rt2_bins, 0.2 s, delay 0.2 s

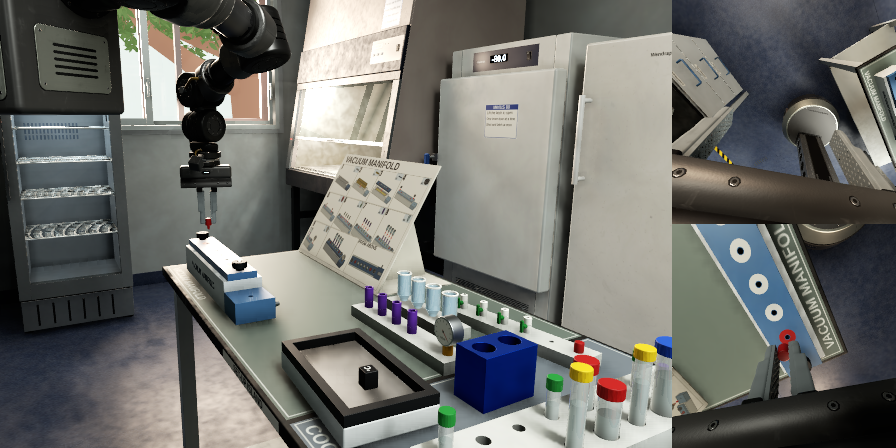R 555 -47 137, 0 0 -100, -50 87 0, 12. L 503 385 452, 0 0 -100, 0 -100 0, 110. Base. Camera -502 -669 362, 94 28 -20, 29 -96 0

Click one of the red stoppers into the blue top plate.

0 128 128 127 128 128 128 237 128 128 128 128 128 128 0 128 128 128
